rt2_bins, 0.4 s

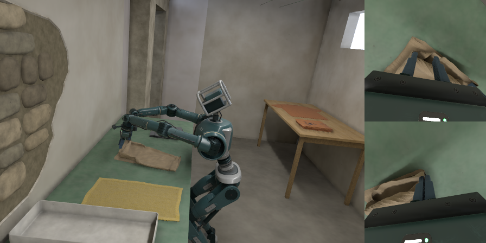R 650 -168 59, 14 1 -99, -27 -96 -4, 2. L 661 45 92, 26 1 -97, 32 -94 8, 37. Base. Camera 215 1732 866, 2 -95 -31, -99 -5 10

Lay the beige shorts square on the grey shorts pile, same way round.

0 128 128 128 128 128 128 253 135 116 116 131 126 116 170 128 128 128
